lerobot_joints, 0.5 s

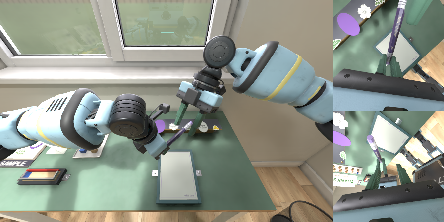R joints 122 27 -75 90 116 -94 115, 480 -56 226, -32 34 -88, -73 -68 0, 45. L joints 116 28 -83 117 75 -78 34, 465 15 130, 22 -31 -93, -82 -57 0, 13. Torso joints 329. Base. Camera 224 -1 499, 77 0 -64, 0 -100 0
{"right_j1.pos": 122.2, "right_j2.pos": 27.1, "right_j3.pos": -74.8, "right_j4.pos": 90.3, "right_j5.pos": 116.3, "right_j6.pos": -94.4, "right_j7.pos": 114.9, "right_grip.pos": 41, "left_j1.pos": 116.2, "left_j2.pos": 28.4, "left_j3.pos": -83.1, "left_j4.pos": 117.5, "left_j5.pos": 74.7, "left_j6.pos": -77.7, "left_j7.pos": 34.1, "left_grip.pos": 12, "t1.pos": 329.2, "forward.pos": 0.0, "left.pos": 0.0, "turn_left.pos": 0.0}

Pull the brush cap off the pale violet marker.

{"right_j1.pos": 117.0, "right_j2.pos": 26.7, "right_j3.pos": -75.1, "right_j4.pos": 87.4, "right_j5.pos": 114.3, "right_j6.pos": -87.9, "right_j7.pos": 117.2, "right_grip.pos": 41, "left_j1.pos": 116.1, "left_j2.pos": 28.1, "left_j3.pos": -83.1, "left_j4.pos": 117.3, "left_j5.pos": 74.3, "left_j6.pos": -77.5, "left_j7.pos": 34.2, "left_grip.pos": 0, "t1.pos": 329.2, "forward.pos": 0.0, "left.pos": 0.0, "turn_left.pos": 0.0}
